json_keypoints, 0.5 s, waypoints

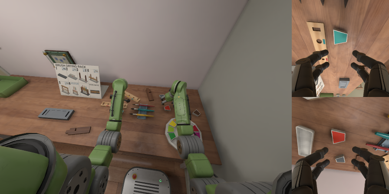R 633 -104 91, 34 10 -93, -29 96 0, 61, tips 18 -38 147, 18 39 147, -18 38 147, -18 -38 147. L 520 305 92, -2 36 -93, -100 -6 0, 60, tips 18 38 146, 18 -39 146, -18 -38 146, -18 37 146. Base. Camera 111 10 714, 66 8 -75, 12 -99 0
{"right": {"points": [591.8, -116.7, 203.5, 644.6, -143.1, 91.5, 621.2, -65.8, 91.4], "thumb": [18.4, -38.2, 147.1], "index": [18.4, 38.5, 146.8], "middle": [-18.4, 37.9, 146.6], "ring": [-18.4, -37.9, 146.7]}, "left": {"points": [522.8, 261.6, 203.5, 479.8, 302.2, 91.6, 560.1, 307.1, 91.5], "thumb": [18.4, 37.9, 146.4], "index": [18.4, -38.5, 146.2], "middle": [-18.4, -38.0, 146.2], "ring": [-18.4, 37.3, 146.2]}, "base": [0.0, 0.0, 0.000]}

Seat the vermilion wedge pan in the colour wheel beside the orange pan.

{"right": {"points": [592.9, -121.3, 150.4, 645.6, -148.0, 38.4, 622.1, -70.3, 38.2], "thumb": [18.3, -38.4, 147.1], "index": [18.4, 38.2, 146.8], "middle": [-18.4, 37.7, 146.7], "ring": [-18.4, -37.1, 147.1]}, "left": {"points": [525.0, 250.6, 149.8, 481.7, 291.1, 37.9, 562.5, 296.1, 37.7], "thumb": [18.4, 38.4, 146.1], "index": [18.4, -38.6, 146.2], "middle": [-18.4, -38.3, 146.2]}, "base": [0.1, 0.0, 0.000]}
